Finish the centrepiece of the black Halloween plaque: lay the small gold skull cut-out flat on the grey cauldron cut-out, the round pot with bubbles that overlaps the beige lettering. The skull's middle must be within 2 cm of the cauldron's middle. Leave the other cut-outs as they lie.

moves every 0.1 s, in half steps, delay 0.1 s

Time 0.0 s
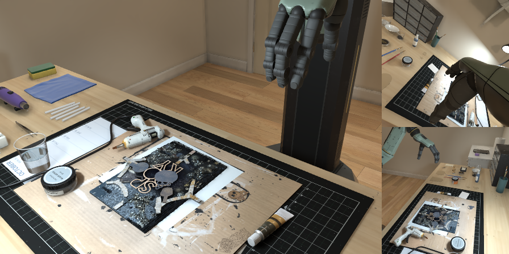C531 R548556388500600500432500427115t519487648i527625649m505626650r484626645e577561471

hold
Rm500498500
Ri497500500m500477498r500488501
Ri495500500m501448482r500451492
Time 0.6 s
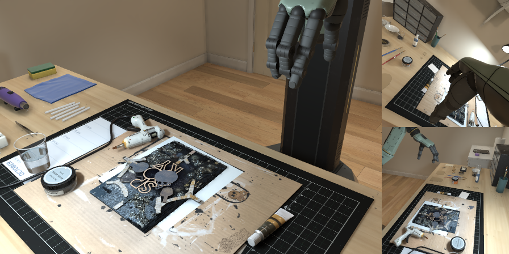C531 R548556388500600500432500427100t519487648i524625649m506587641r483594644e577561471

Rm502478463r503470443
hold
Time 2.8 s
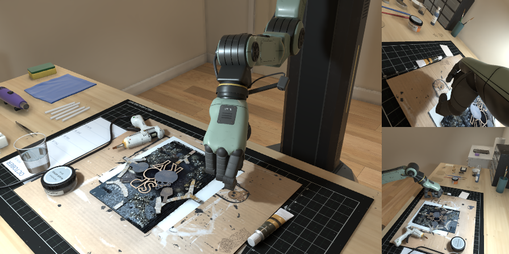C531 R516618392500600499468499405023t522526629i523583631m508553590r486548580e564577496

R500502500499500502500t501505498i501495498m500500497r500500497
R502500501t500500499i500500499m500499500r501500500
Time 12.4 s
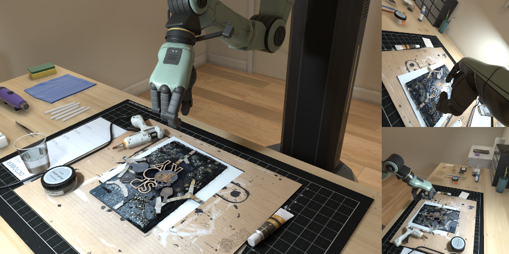C531 R489596417495600500468499405017t522531629i523582631m508552589r487548580e551576503

hold
hold
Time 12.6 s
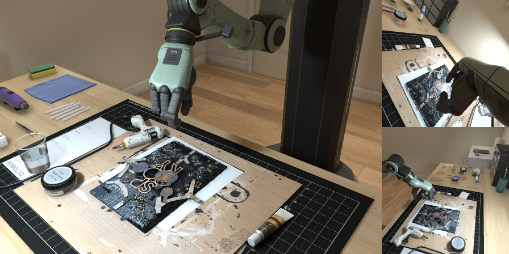C531 R489596417495600501468499405017t522531629i523582631m508552589r487548580e551575503

hold
hold
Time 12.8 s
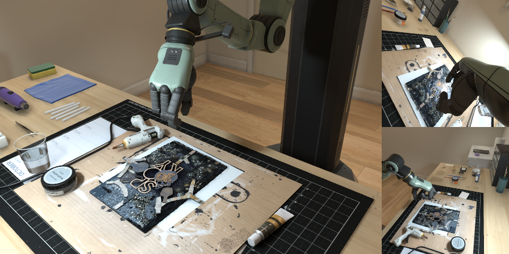C531 R489596417495600501468499405017t522531629i523582631m508552589r487548580e551575503

hold
hold
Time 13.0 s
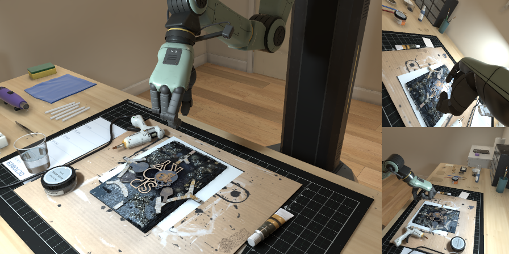C531 R489596417495600501468499405017t522531629i523582631m508552589r487548580e551575503

hold
hold
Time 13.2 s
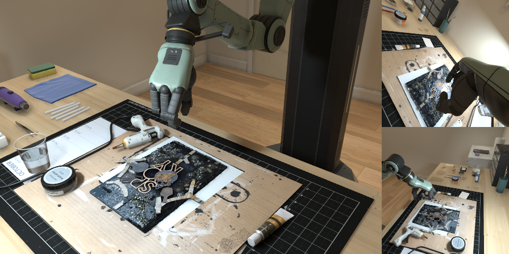C531 R489596417495600501468499405017t522531629i523582631m508552589r487548580e551575503

done
